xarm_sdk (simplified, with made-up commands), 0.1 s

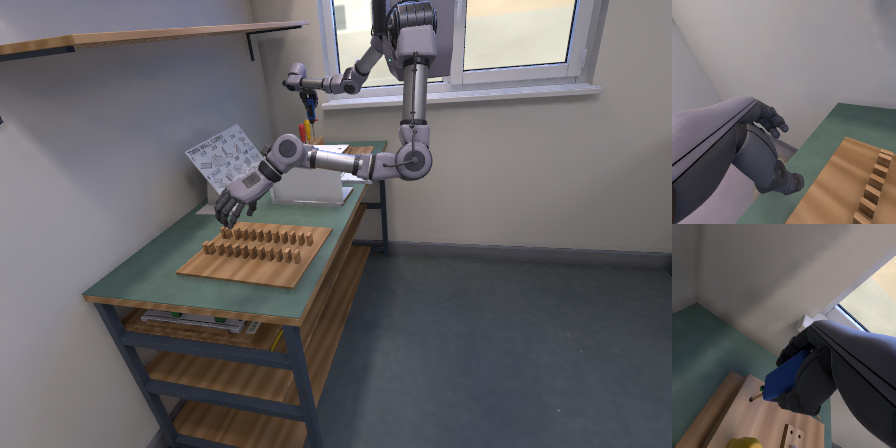R 446 -736 1048, 0 -1 -100, -26 -97 1, 34, tips 0 19 122, 22 65 125, 5 71 126, -13 76 122, -31 63 109. L 540 433 1015, 42 -13 -90, -71 -66 -24, 65, tips 15 -6 124, 24 -87 125, 5 -87 125, -14 -86 122, -36 -87 109. Base. Camera 216 1293 1417, 7 -88 -47, -99 -2 -11
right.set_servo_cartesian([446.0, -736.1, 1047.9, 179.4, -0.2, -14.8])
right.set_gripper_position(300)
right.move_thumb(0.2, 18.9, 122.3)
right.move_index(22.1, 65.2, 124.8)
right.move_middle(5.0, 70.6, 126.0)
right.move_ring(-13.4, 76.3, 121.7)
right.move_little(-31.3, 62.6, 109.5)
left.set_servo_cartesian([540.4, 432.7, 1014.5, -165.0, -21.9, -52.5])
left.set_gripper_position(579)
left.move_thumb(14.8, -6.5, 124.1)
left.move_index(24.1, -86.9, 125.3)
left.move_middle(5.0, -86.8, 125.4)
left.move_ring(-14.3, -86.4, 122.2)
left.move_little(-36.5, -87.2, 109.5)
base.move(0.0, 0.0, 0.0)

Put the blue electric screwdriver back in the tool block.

right.set_servo_cartesian([446.0, -736.1, 1043.9, 179.3, -0.1, -14.7])
right.set_gripper_position(167)
right.move_thumb(11.1, 58.2, 110.1)
right.move_index(20.3, 45.2, 117.1)
right.move_middle(5.0, 55.8, 121.4)
right.move_ring(-12.2, 69.4, 120.9)
right.move_little(-31.7, 62.4, 109.5)
left.set_servo_cartesian([540.6, 432.4, 1014.5, -165.0, -21.9, -52.5])
left.set_gripper_position(578)
left.move_thumb(14.9, -6.6, 124.2)
left.move_index(24.1, -87.1, 125.3)
left.move_middle(5.0, -86.6, 125.3)
left.move_ring(-14.4, -86.6, 122.4)
left.move_little(-37.0, -87.2, 108.9)
base.move(-0.1, 0.1, 0.0)
